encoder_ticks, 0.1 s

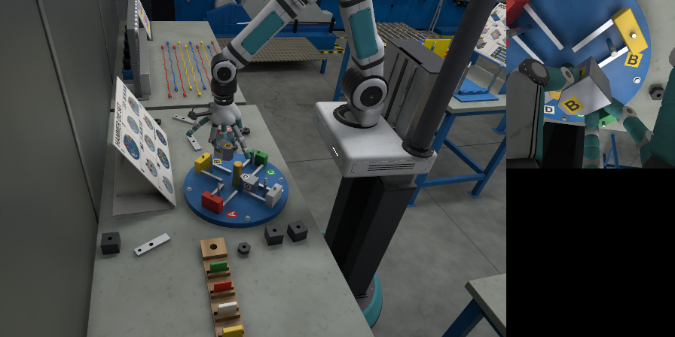R joints 2 16 122 2 44 127, 487 -5 166, -3 2 -100, -64 -77 0, 38, tips 0 -33 146, 112 -37 129, 13 21 145, -13 20 146, -112 -37 129. Torso joints 748. Base. Camera 602 956 835, -17 -76 -62, -98 16 8
2065,2232,3437,2067,2543,3496,38,0,-33,146,112,-37,129,13,21,145,-13,20,146,-112,-37,129,748,0,0,2048

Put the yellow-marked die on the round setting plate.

2069,2282,3434,2086,2507,3472,23,0,-4,131,112,-37,130,16,0,137,-15,-5,135,-112,-37,129,748,0,0,2048
